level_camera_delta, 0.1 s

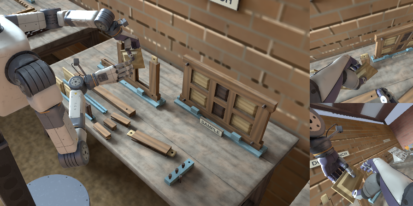R -141 806 1174, 60 14 79, 73 -49 -47, 74, tips 15 4 124, 21 93 125, 4 94 125, -12 95 122, -27 96 107. L -89 795 1222, 21 90 -37, -66 -15 -74, 12, tips 16 -34 124, 20 -61 125, 4 -60 125, -13 -58 121, -27 -58 109. Base. Camera 1098, 0 66 75, 100 -1 0

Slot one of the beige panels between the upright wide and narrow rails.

R496517493483493502478t500513500i500488500m500488500r499488500l500492502 L508484519512507505488t497483494i500510496m500506497r500503499l500500501
